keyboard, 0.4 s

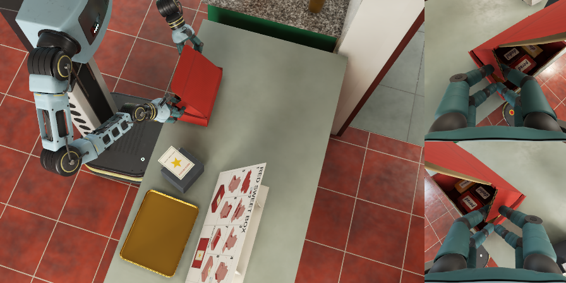R -130 1574 717, 63 68 38, 52 0 -85, 6, tips 20 -10 131, 19 13 131, -19 5 128, -19 -8 132. L -71 1574 937, 44 68 -59, -80 0 -60, 1, tips 19 9 131, 19 -9 129, -19 -3 128, -19 7 131. Base. Camera 1685, 0 94 35, 100 0 0

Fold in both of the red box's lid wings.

R> r2 s1 q3 z33 thumb -1 -16 0 index 0 18 0 middle 0 14 2 ring 0 -13 0 L> x1 thumb 0 -2 -2 index 1 -1 1
